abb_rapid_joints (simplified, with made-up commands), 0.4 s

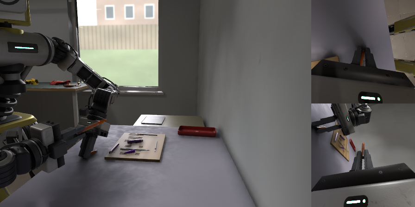R joints 8 49 -33 101 -29 49 167, 393 -108 141, 22 97 10, 3 -11 99, 8. L joints 38 34 -67 113 -115 73 -36, 315 15 15, -10 -46 -88, -97 22 0, 14. Torso joints 363. Base. Camera 780 -617 334, -31 93 -19, 95 31 0
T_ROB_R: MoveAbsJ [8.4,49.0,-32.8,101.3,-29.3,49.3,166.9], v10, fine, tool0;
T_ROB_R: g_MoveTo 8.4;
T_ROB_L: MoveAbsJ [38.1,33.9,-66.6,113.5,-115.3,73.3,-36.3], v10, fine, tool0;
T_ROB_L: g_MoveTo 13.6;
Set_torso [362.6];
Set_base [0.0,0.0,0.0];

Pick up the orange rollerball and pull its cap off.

T_ROB_R: MoveAbsJ [11.8,52.1,-38.7,101.1,-22.9,47.8,172.3], v60, fine, tool0;
T_ROB_R: g_MoveTo 0.0;
T_ROB_L: MoveAbsJ [38.1,33.9,-66.7,113.4,-115.4,73.3,-36.4], v10, fine, tool0;
T_ROB_L: g_MoveTo 21.0;
Set_base [-0.3,-0.1,0.0];
